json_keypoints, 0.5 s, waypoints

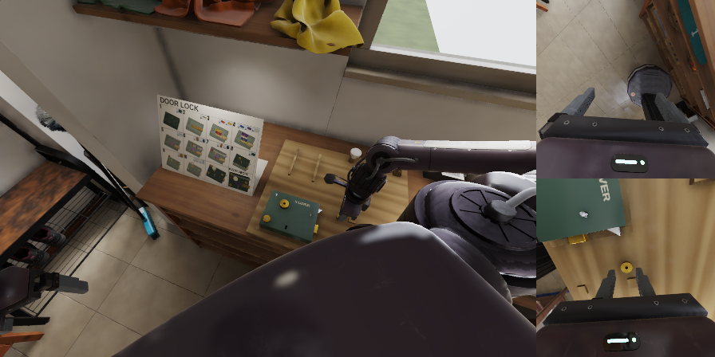R 235 -403 70, 0 0 -100, 58 -82 0, 36. L 332 310 265, 0 0 -100, 0 -100 0, 110. Base. Head -30 56. Camera 114 -37 697, 49 -28 -83, -50 -86 0
{"right": {"points": [235.2, -402.5, 189.6, 219.2, -379.6, 69.5, 251.5, -425.5, 69.6]}, "left": {"points": [332.2, 310.3, 384.6, 332.0, 245.2, 264.6, 332.0, 375.2, 264.5]}, "base": [0.0, 0.0, 0.000], "head": [-0.527, 0.969]}

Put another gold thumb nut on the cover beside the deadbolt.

{"right": {"points": [235.1, -405.9, 180.5, 216.9, -384.2, 60.6, 253.1, -427.2, 60.5]}, "left": {"points": [332.9, 310.3, 384.4, 332.7, 245.1, 264.5, 332.7, 375.1, 264.3]}, "base": [0.1, 0.1, 0.000], "head": [-0.525, 0.969]}
